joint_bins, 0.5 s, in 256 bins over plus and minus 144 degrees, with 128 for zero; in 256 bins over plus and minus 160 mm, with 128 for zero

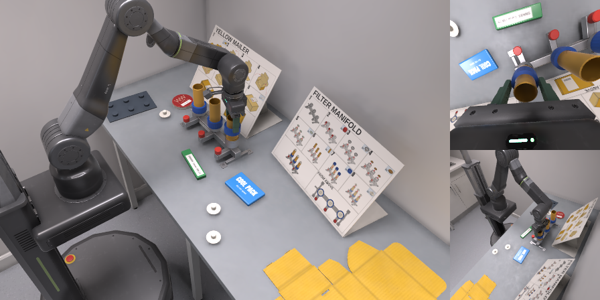R joints 5 44 79 0 58 -168, 592 -111 158, 0 0 -100, 29 96 0, 58. Torso joints 490. Base. Camera -38 -951 1087, 41 57 -71, 82 -58 0

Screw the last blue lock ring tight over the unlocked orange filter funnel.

128 131 129 128 124 128 129 128 128 128 128
